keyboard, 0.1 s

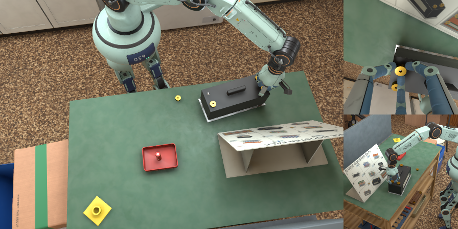R 351 979 531, 1 100 1, -100 1 1, 24, tips 0 -20 147, 18 10 147, -17 11 146. Base. Camera 1097, -3 92 39, 100 3 0

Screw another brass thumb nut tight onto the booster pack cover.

> q13 z5 thumb 0 -1 0 index 1 0 0
